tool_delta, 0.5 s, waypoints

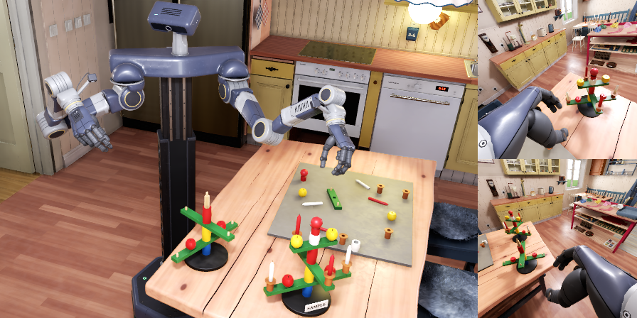R -392 701 1421, 56 82 14, 25 0 -97, 46, tips 15 16 125, 23 77 126, 6 78 126, -10 40 66, -21 39 59. L 318 734 1369, -32 91 -26, -61 1 80, 40, tips 15 -19 124, 24 -74 125, 6 -75 125, -10 -40 66, -22 -39 60. Base. Camera 1063, 2 46 89, 100 -4 0

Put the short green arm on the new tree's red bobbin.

R500500500500500500501t500500500m500500500r500501500l500501499 L343554514517481449501t500500500i500500500m500500500r500500499l501500500
